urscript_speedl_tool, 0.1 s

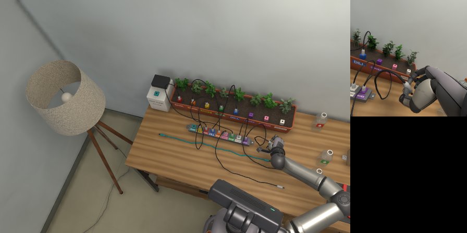R 269 1453 546, -28 90 33, 62 -10 78, 2, tips 15 28 90, 16 49 91, 5 38 53, -8 35 47. Base. Camera 2460, -13 89 45, 99 15 0

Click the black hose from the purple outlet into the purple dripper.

speedl(in_tool([0.193, -0.081, -0.006, -0.12, 0.76, 0.14]), a=5)
rq_move(254)
set_thumb([0.000, 0.000, 0.000])
set_index([0.000, 0.000, 0.000])
set_middle([0.000, 0.000, 0.000])
set_ring([0.000, 0.000, 0.000])
set_base([0.000, 0.000, 0.00])
